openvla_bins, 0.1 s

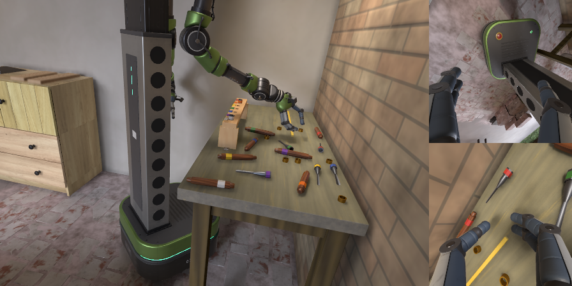R 371 -81 1146, 53 84 12, -78 54 -31, 35, tips 0 -27 146, 12 25 147, -12 26 147. L -271 -156 1556, -4 100 1, 43 3 -90, 126, tips 0 75 145, 12 -74 147, -12 -74 147. Base. Camera 1181, 8 -92 -39

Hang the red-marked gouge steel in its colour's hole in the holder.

134 134 121 137 132 138 72 128 128 128 128 128 128 128 128 128 128 128 128 128 128 128 255 128 128 128 128 128 128 128 128 128 128 128 128
